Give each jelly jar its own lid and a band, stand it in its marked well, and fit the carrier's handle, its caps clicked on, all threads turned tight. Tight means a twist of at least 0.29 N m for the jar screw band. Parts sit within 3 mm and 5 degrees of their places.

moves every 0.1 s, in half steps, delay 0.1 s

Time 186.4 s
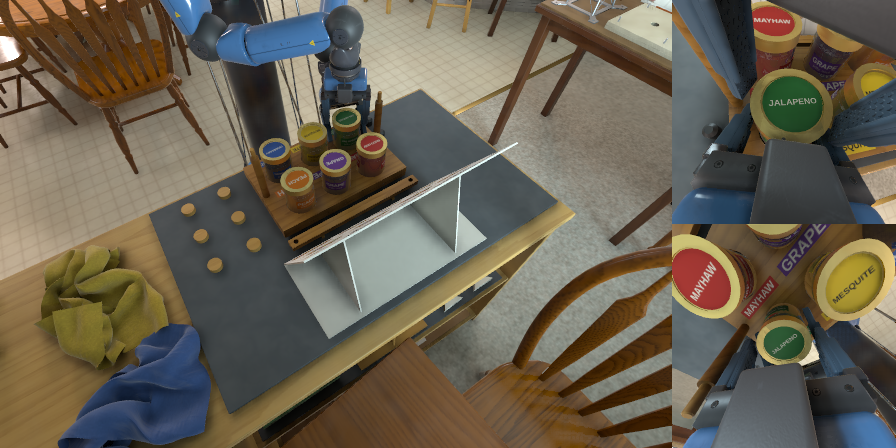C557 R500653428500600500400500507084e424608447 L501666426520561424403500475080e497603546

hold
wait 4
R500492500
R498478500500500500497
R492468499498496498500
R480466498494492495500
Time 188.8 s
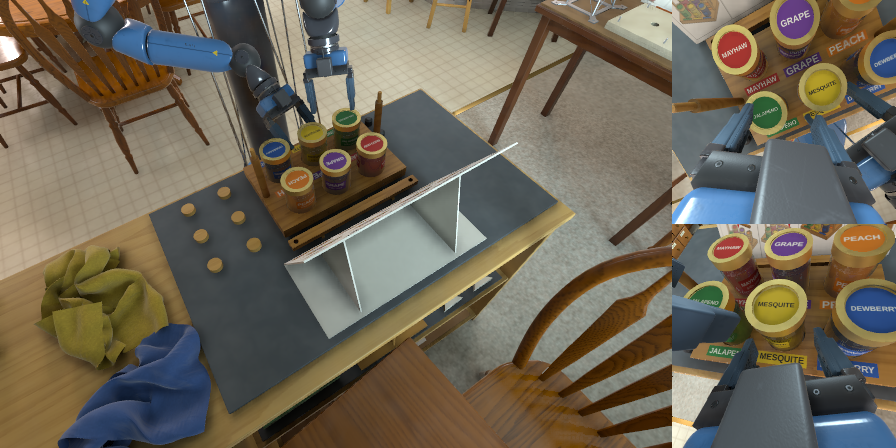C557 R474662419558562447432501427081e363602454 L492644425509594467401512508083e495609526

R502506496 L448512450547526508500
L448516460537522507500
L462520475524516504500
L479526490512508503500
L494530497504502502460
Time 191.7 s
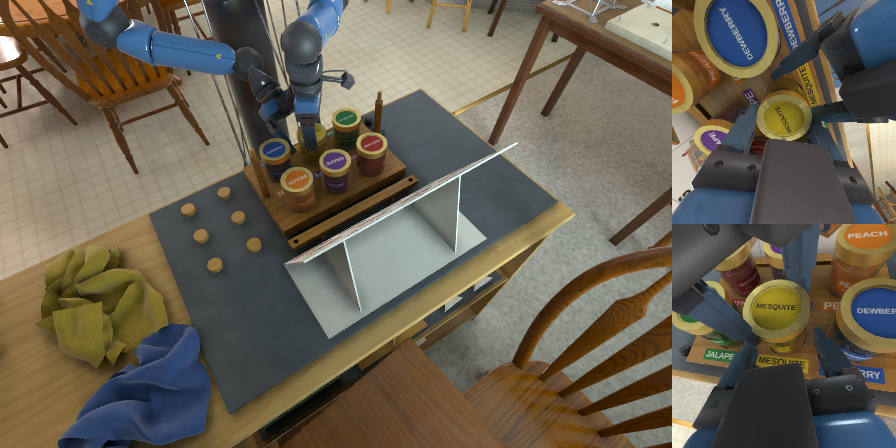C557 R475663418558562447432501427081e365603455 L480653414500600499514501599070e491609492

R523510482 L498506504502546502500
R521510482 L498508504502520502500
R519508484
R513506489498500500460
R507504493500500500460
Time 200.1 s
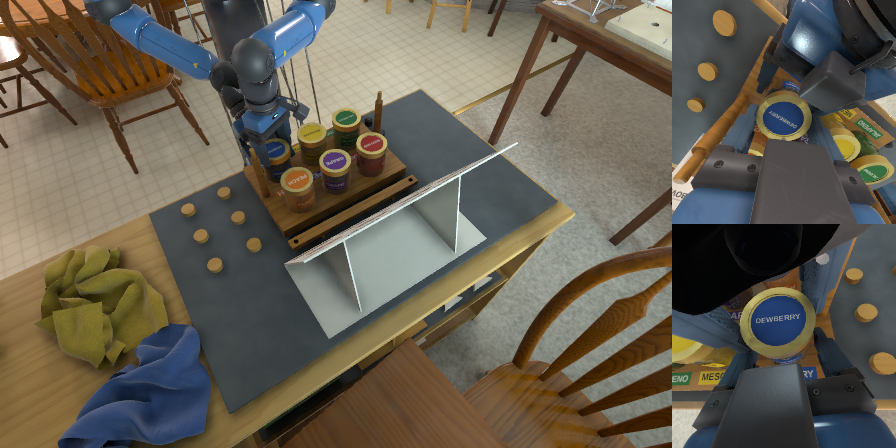C557 R458665402548562438421500439081e362599472 L458653401500600499555501584071e483604477

R509504489500500500460
R503502494500502500460
R502500498500502500460
R502500502500500500460
R502500502500498500490
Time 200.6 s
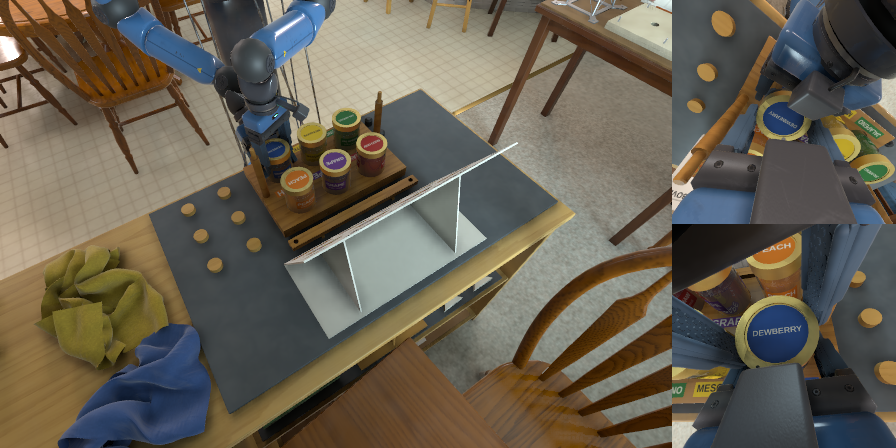C557 R459666399547562437420500440073e366601472 L458653401501600499555501584071e483604477

R502500502500500500490
R502500502500500500490
hold
L498506504502502500500
L498504504502510502500
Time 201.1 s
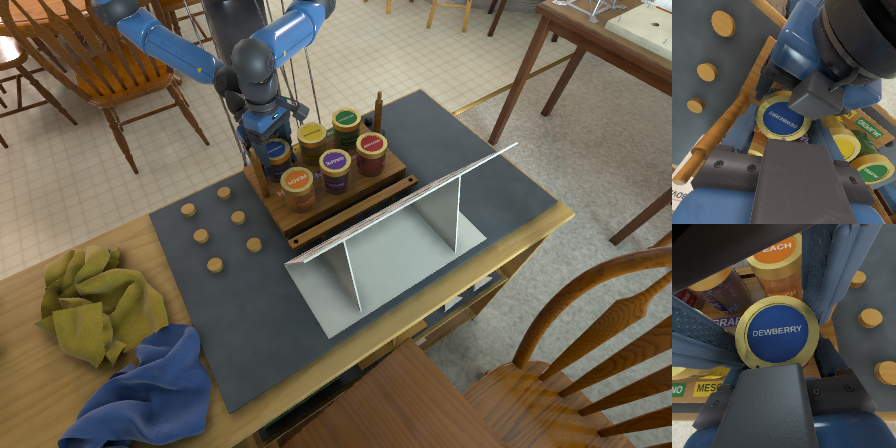C557 R459666399547562437420500440073e366601472 L458653401501600499555501584071e483604477

L498502504502520502500
L498502504502536500500
L498502504502550500500
L498502504502552500500
L498502504502550500500
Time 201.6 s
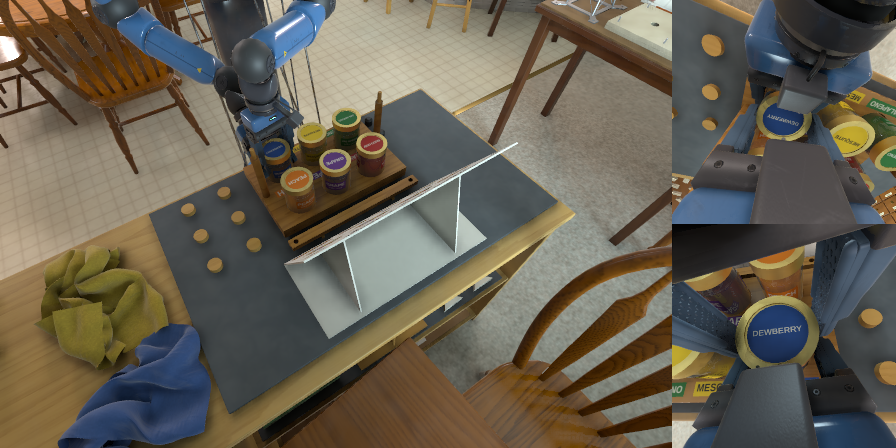C557 R459666399548562437420500440073e366601472 L458653401500600499575500567071e483604477

L499502506502544500500
L501502506502540500500
L500502504502528500500
hold
hold
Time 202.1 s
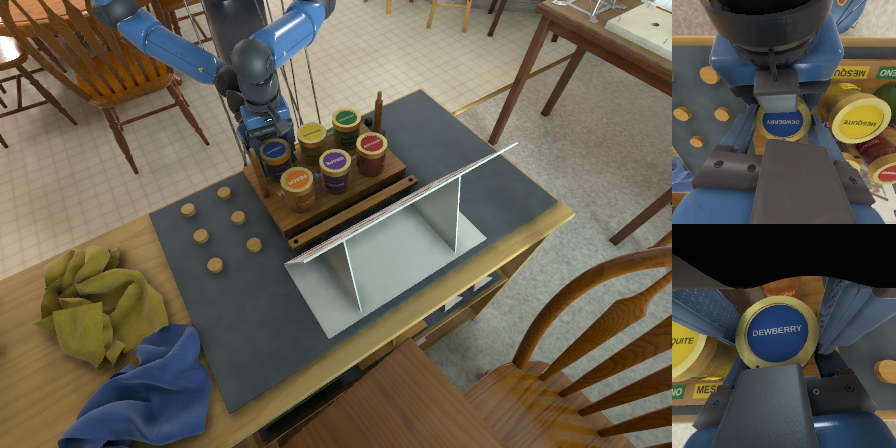C557 R459666399546562437419500441073e366601471 L458653401500600500593500537072e483604477

hold
hold
L502500502
R504498506
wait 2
L500500500500514500500
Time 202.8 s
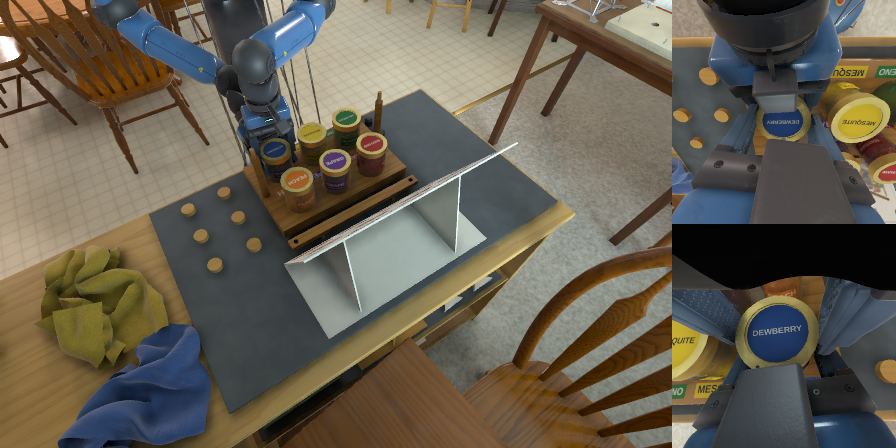C557 R460666399547562437419500441073e366601471 L458653401500600500593500536071e483604477

L500500500500522500500
L500500500500524500500
L500500502500520500500
L500500502500512500500
hold
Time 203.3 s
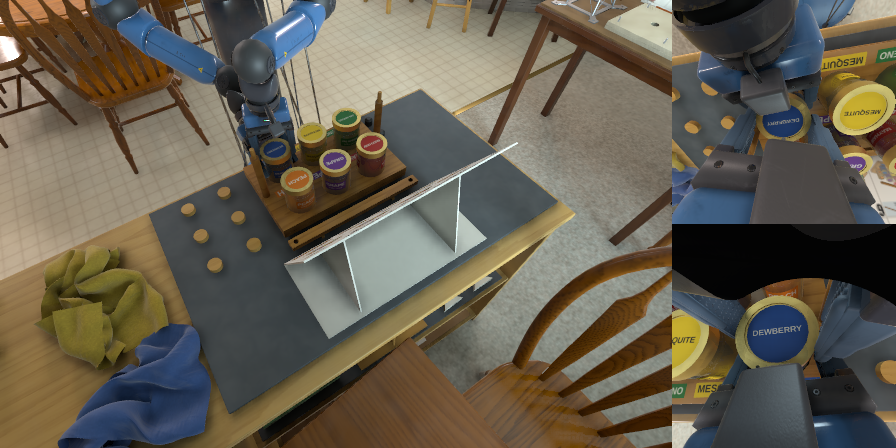C557 R460666399547562437420500440073e366601471 L458653401500600500598500521071e483604477

hold
L500500500500502500510
hold
hold
hold
L498502502500496500500
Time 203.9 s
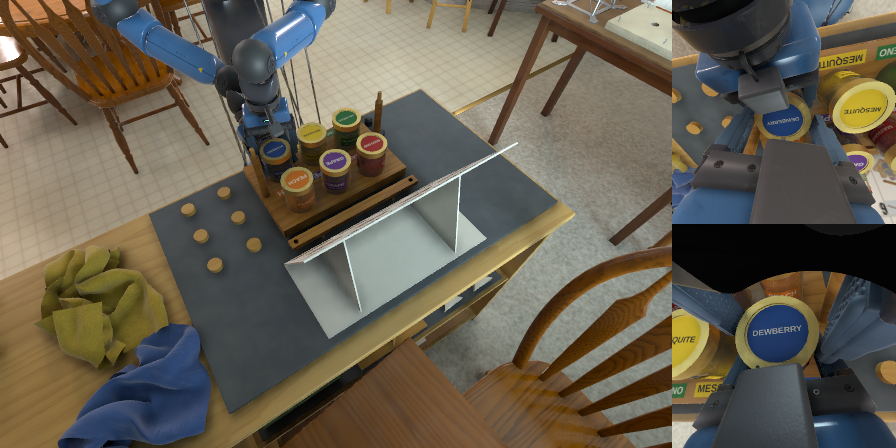C557 R460666399547562437420500440073e366601471 L458653401500600500598500520080e483604477

L498502502500478500500
L500500502500456500500
L500500498498430498500
L500500498500408498500
L500498500500400500500
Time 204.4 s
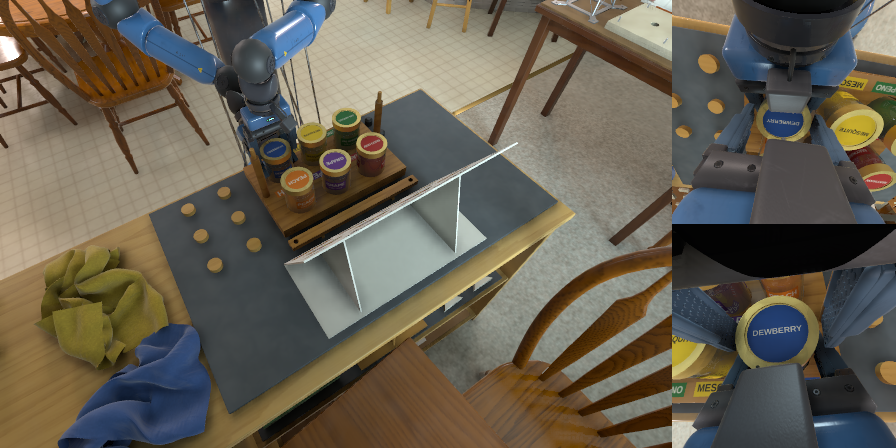C557 R460666399547562437420500440073e366601471 L458653401500600500581500558080e483604477

L502498502500404500500
L502500502500422500500
L496500502500444500500
R502500502 L494502504500470500460
L498502504500490500460
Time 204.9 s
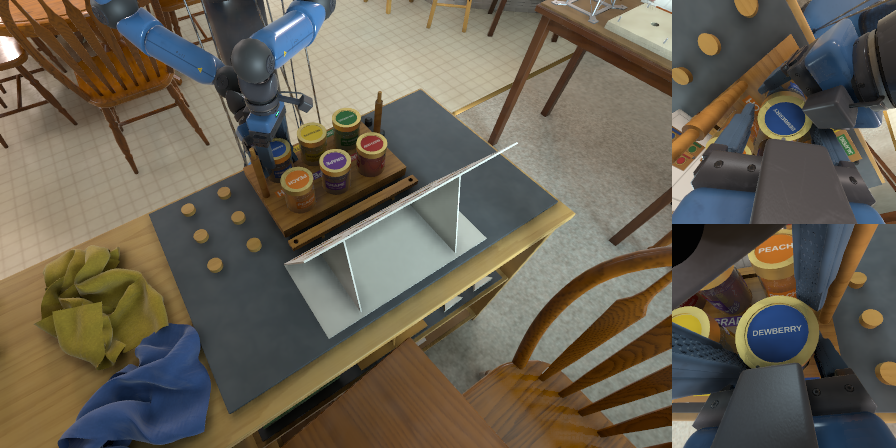C557 R460666399547562437420500440073e366601471 L458653401501600500523500597080e483604477

L500502502500498502460
hold
hold
L498498500498502500460
L500498500498500500490
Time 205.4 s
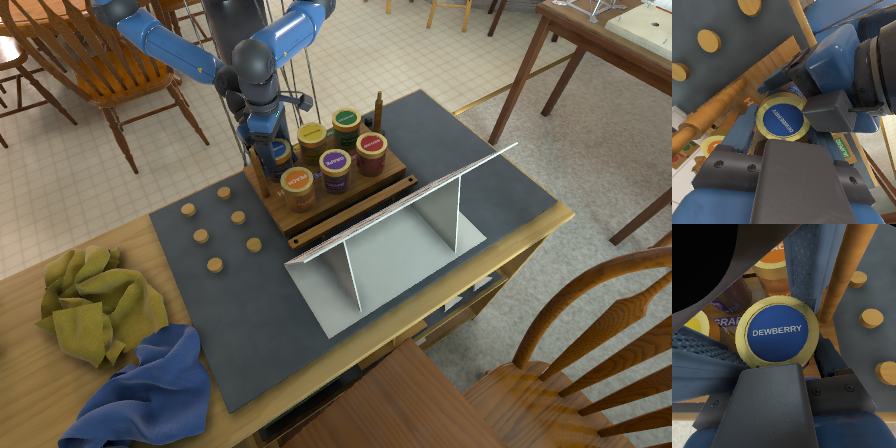C557 R460666399548562437420500440073e366601471 L458653401500600501521499598071e483604477

L500498500498500500490
L500500500500500500490
hold
hold
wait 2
L500498500498516500500
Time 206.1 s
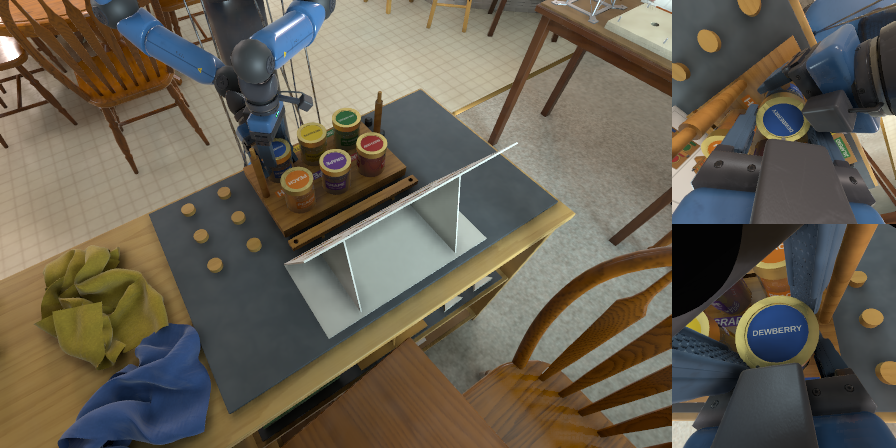C557 R460666399548562437420500440073e366601471 L458653401500600501521499598071e483604477

L500498500498532500500
R500500500500500500500 L500500500500500500500
hold
hold
hold
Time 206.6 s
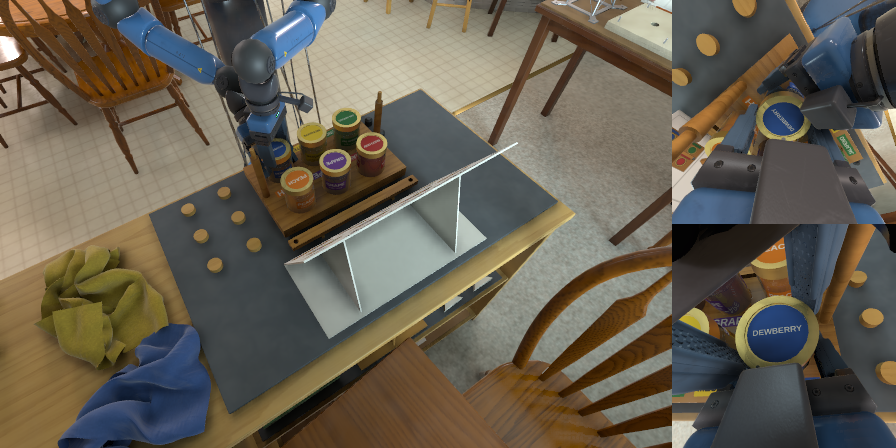C557 R460666399548562437420500440073e366601472 L459653401501600500526500597071e483604477

hold
L498498502500498500500
L498498502500508500500
L498500500500520500500
L500500502502526500500
L500500504502528500500
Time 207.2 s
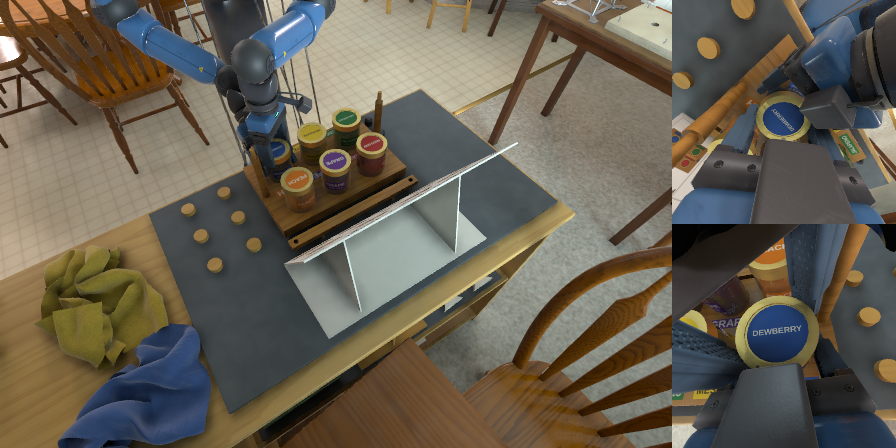C557 R459666399546562436418500442073e366601471 L458653401501600499531500595071e483604477

hold
hold
hold
L500500504500518500500
L500500504500532500500
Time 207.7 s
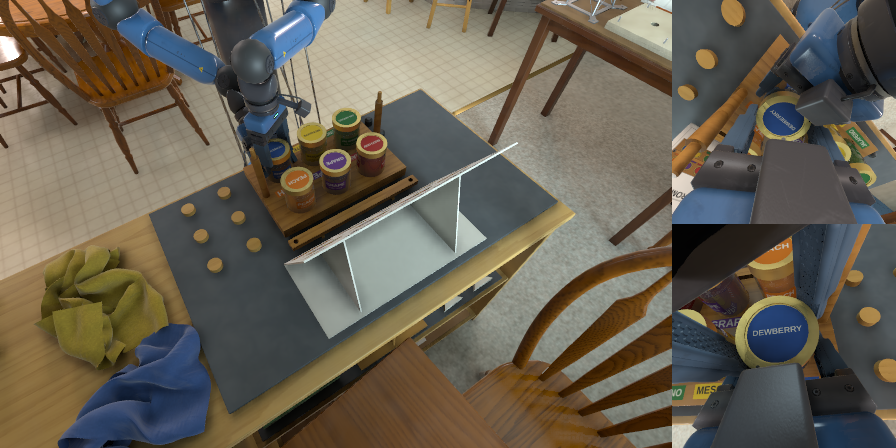C557 R459666399546562436419500442073e366601471 L458653401501600500540500591071e483604477

L502500504502538500500
L502500504502536500500
L502500504502536500500
L500500504502536500500
L502500504500528500500
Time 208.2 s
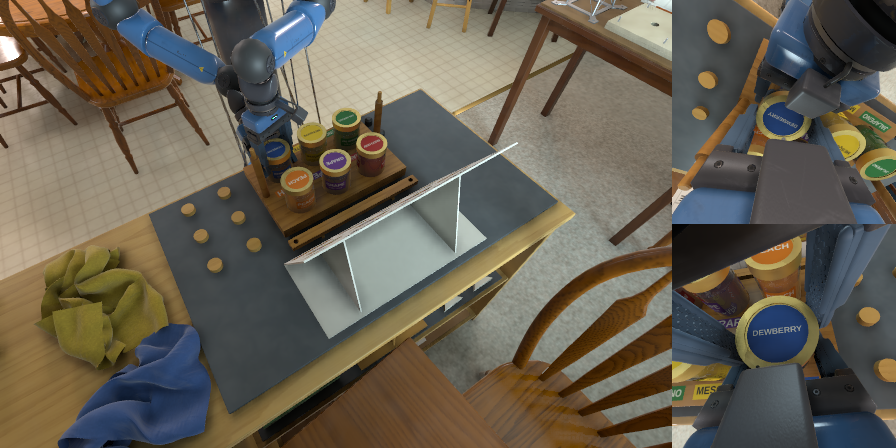C557 R459666399546562436419500442073e366601471 L458653401500600499565500576072e483604477

L502500504500520500500
L502500504502516500500
L502500504502514498500
L502500504502514498500
L500500504502516500500
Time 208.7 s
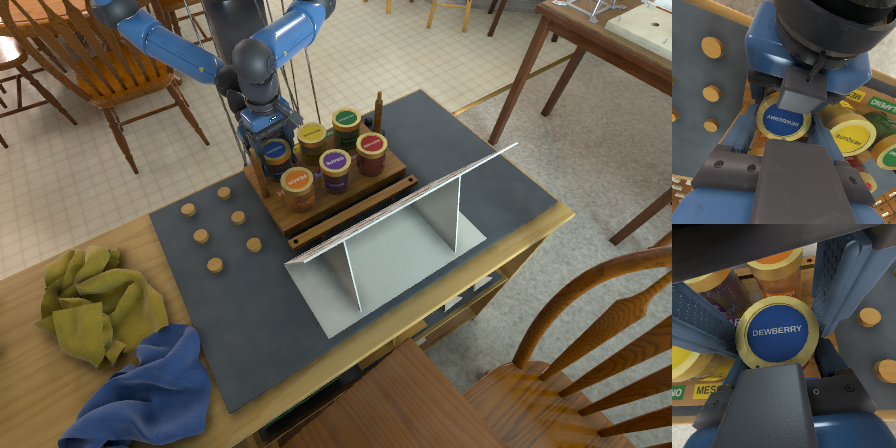C557 R459666399546562436419500441073e366601471 L458653401500600499576500565071e483604477

L502500504500522500500
L502500504500530500500
L502500504502534500500
L502502504502536498500
L504502504502538498500
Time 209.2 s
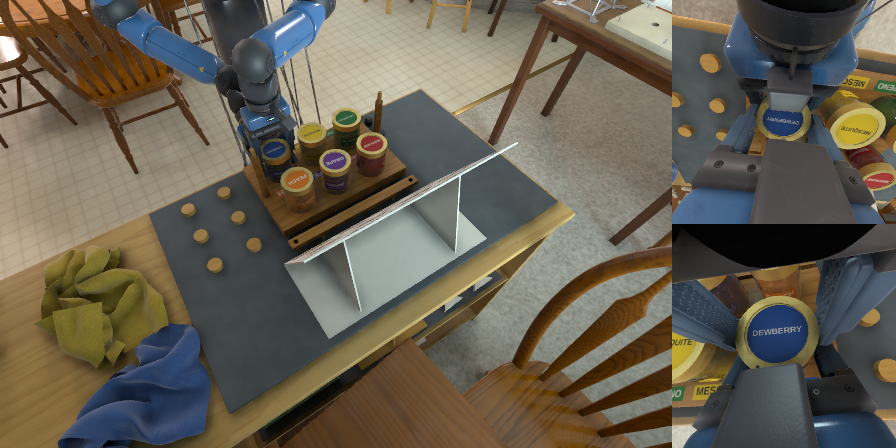C557 R459666399545562436418500442073e366601470 L458653401500600499588501547071e483604477

L502502504502538500500
L503500506502528500500
L504500506500520498500
L504500504500516498500
L502500504502514498500
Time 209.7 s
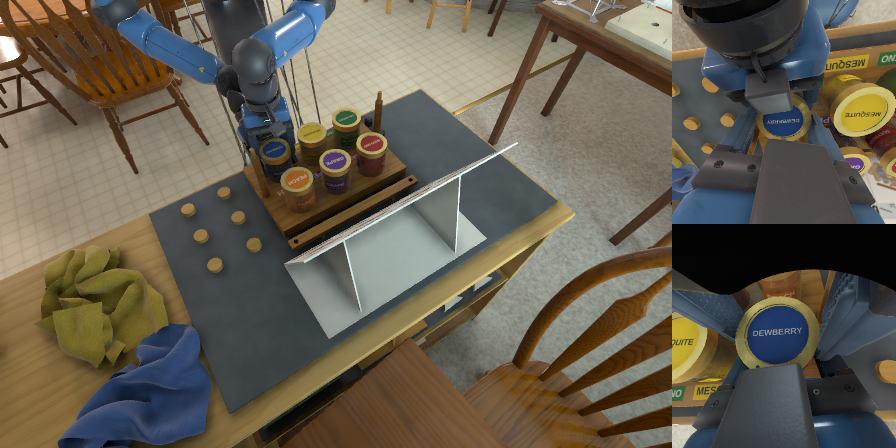C557 R460666399546562436419500442073e366601471 L458653401500600499597501525072e483604477

L502500502502512498500
L504500502500512500500
L504500502500508500500
hold
L502500504
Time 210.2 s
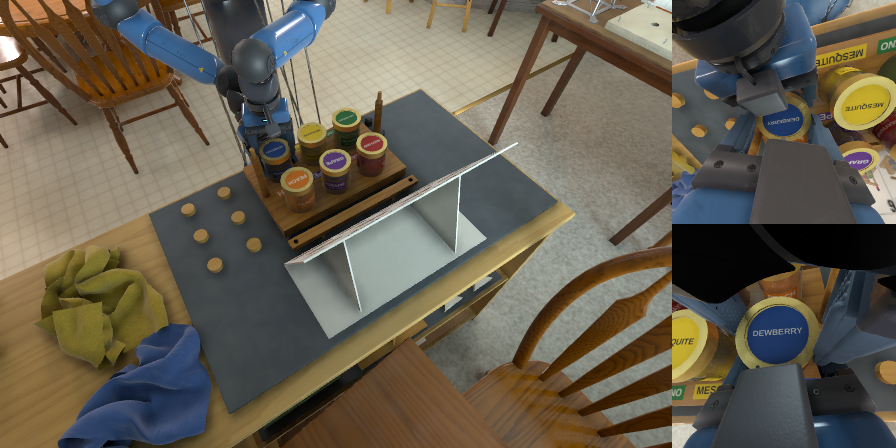C557 R460666399546562437419500441073e366601471 L458653401500600499599500514071e483604477

hold
L502500504502504500500
L502500504502514500500
L502500502500524498500
L504500502500528498500
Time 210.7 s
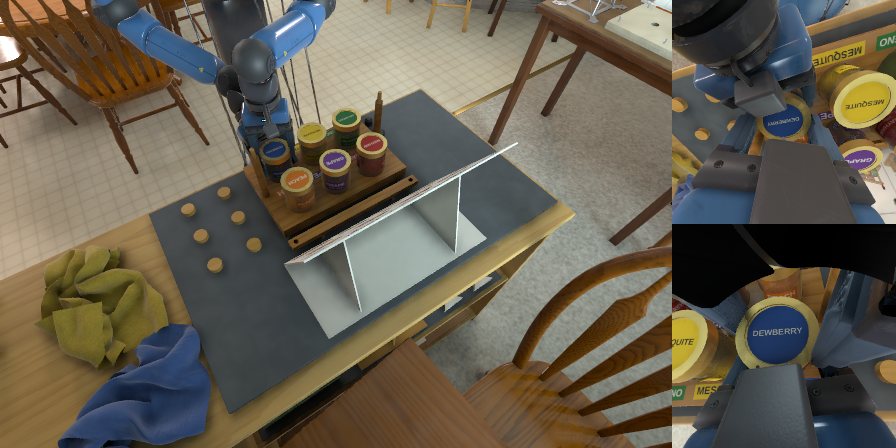C557 R460666399546562436419500442073e366601471 L458653401500600499600500509071e483604477

L504500504502526500500
L504502504502518500500
R500500504 L504502502500510498500
hold
hold
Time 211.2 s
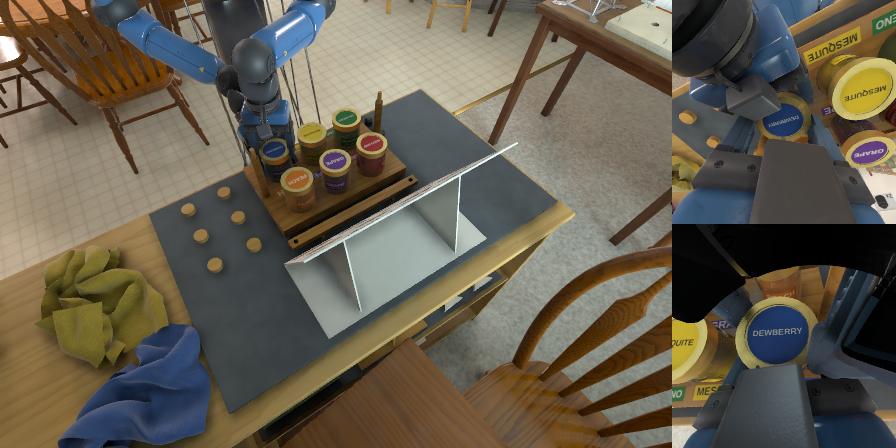C557 R460666399546562436419500442073e366601471 L458653401499600499600501496071e483604477

L500500500500500500500
hold
hold
hold
L500500500500500500500
hold
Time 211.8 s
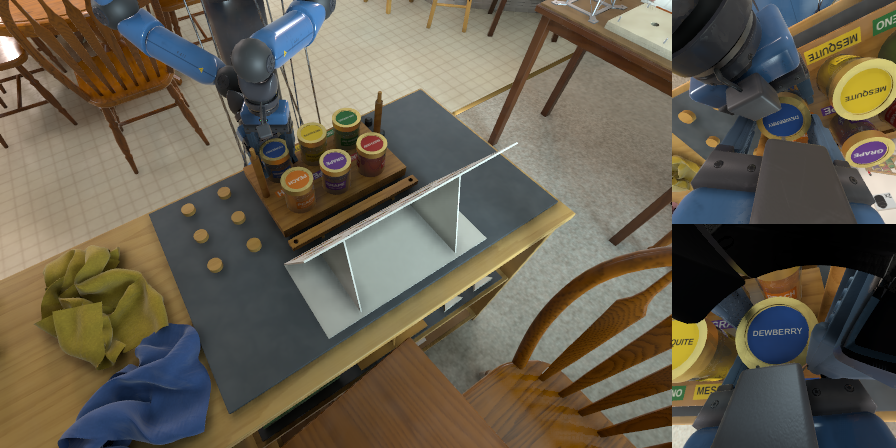C557 R460666399546562436419500441073e366601471 L458653401500600499600500497071e483604477

hold
hold
R500498504500498500510 L500500500500500500513
R500498504500498500508
hold
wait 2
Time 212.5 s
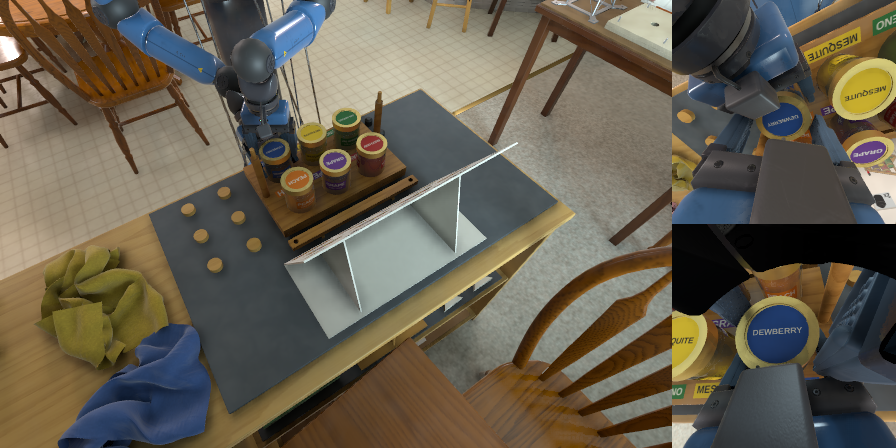C557 R459666399547562437419501441081e366601471 L458653401500600499600500497084e483604477

hold
hold
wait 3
R500498502 L500496502500502500500
R493494511 L500484504502506500500
R484488519 L503472506502502500460
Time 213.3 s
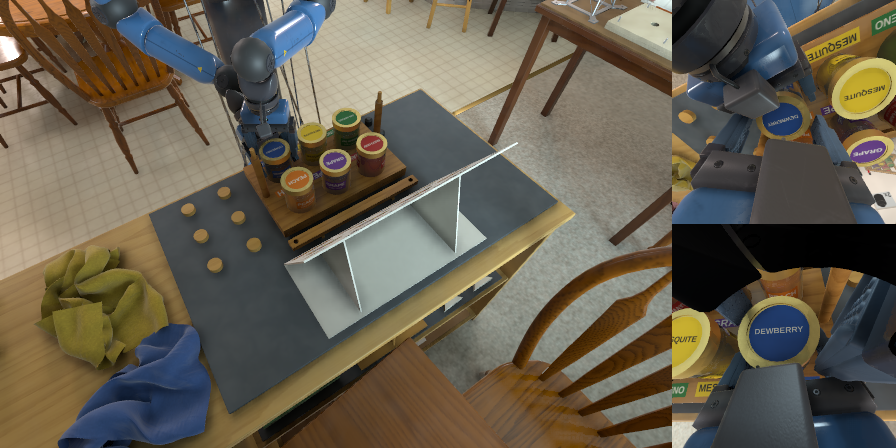C557 R459665400547561437420501440081e366601471 L458652401500600499600500496084e483604477

R474480530 L509464509498486502460
R469474537500500500460 L522464518496468504460
R471474537500500500460 L545472534493448511500
R476470530500498502460 L564484547491430515463
R487458515502494502500 L571494552492420519500
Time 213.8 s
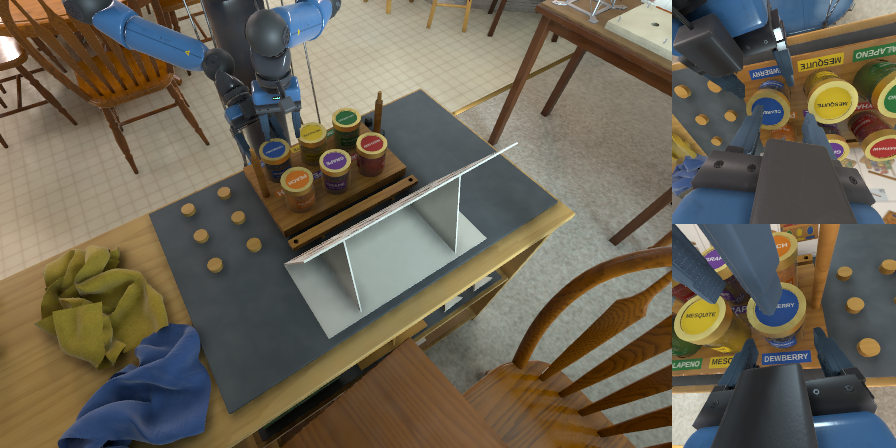C557 R453660408547562437420501440081e354595468 L463644406496600496598505519057e486606483

R498446500502488502460 L566498548494420521500
R505446490502486502473 L552498540496434520500
R509448483502484502500 L539498531497448516500
R510450479502482502500 L532498527499454514500
R516452475504480502500 L532496527499454516500
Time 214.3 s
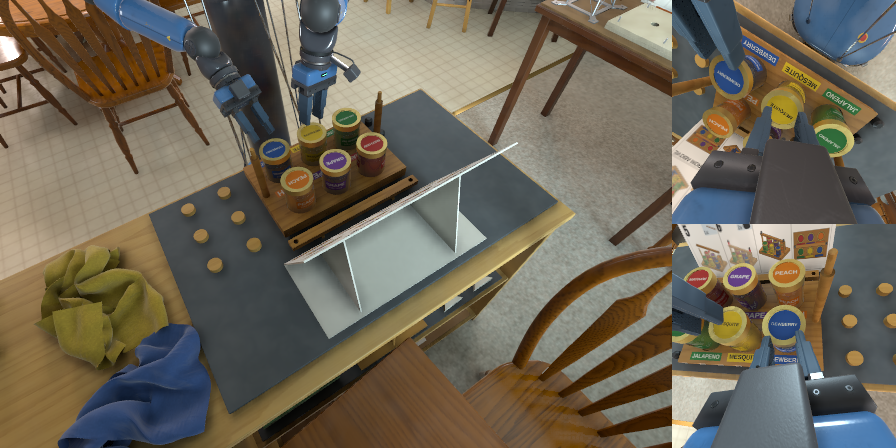C557 R452645407553564445428501431033e355592481 L480643418483597483559524577034e493610503

R525456468504478504500 L537496529502450518500
R533458463504474504500 L541496533504448520500
R540464456504468504500 L547496536504442522500
R553476443506460505500 L560498545508432525500
R564492432507452509500 L573508552513424529500
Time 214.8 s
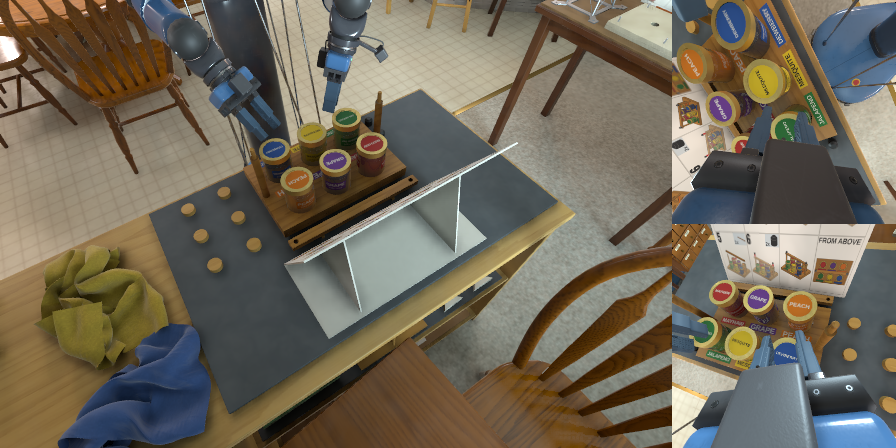C557 R461634397563568463447502415033e378600487 L492642428476594474507528596034e492610516

R568508430505448512500 L580526547515424529500
R569522436505446514500 L582544539516430525500
R569534442505446516500 L579562531516440521500
R570542450503446516500 L574572520513450517500
R571552458501446514500 L567578512511460513500
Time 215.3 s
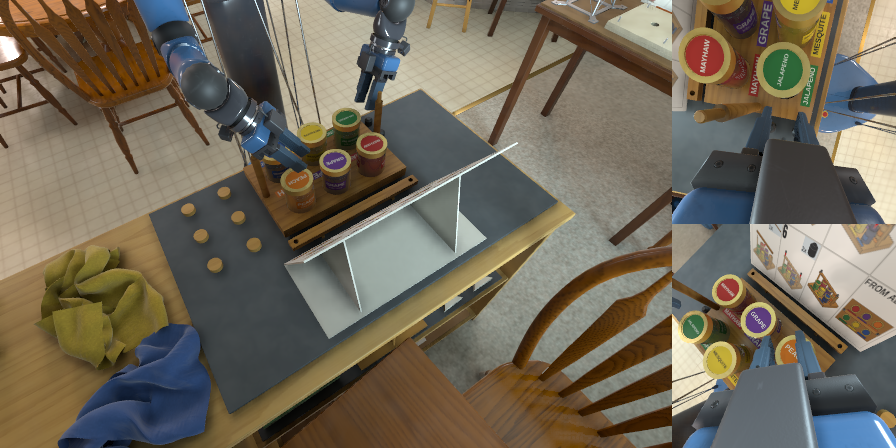C557 R480639379564577500495503400033e403611451 L514653439471591469441508580034e485609522

R569560466499448514500 L555572507509472509500
R566568478497452514500 L536552503506484505500
R563572491495456512500 L522530500504492502500
R558574501495462510500 L508512501
R547566508497470508500
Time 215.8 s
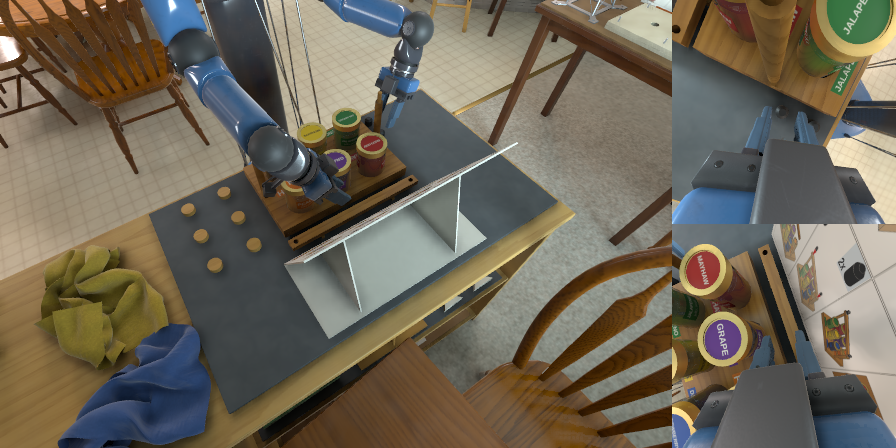C557 R497655372549584524538505408033e423603423 L525667440470590469426499567034e487610516

R531548509497482506500
R517528507496492504500 L500500500
R506512503
hold
hold
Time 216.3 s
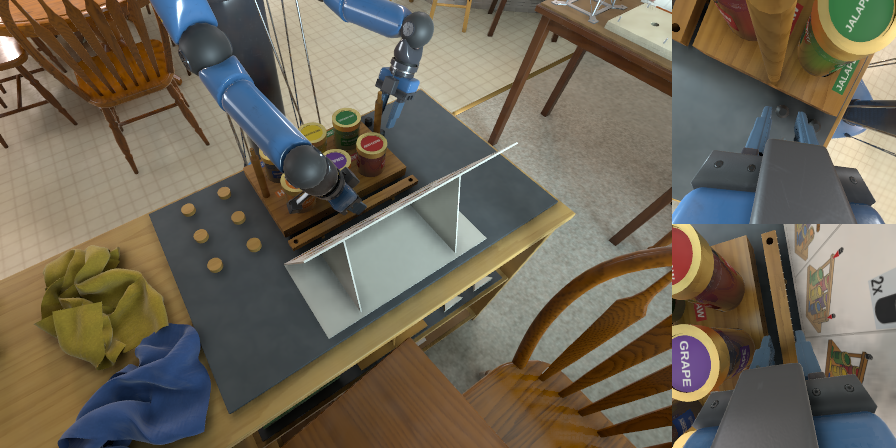C557 R505667373540587530552505415033e432597416 L525667440471591469426499567034e487610516

hold
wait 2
R498500498
hold
R498498498
hold
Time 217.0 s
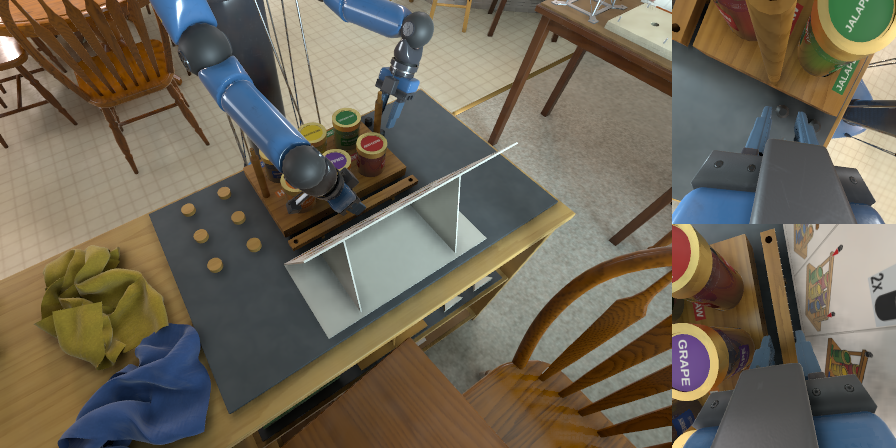C557 R505667373540587529552505415033e432597416 L525667440471591469426499567034e487610516

R500500500
hold
R502508500
R500520502
R500526502500498500500
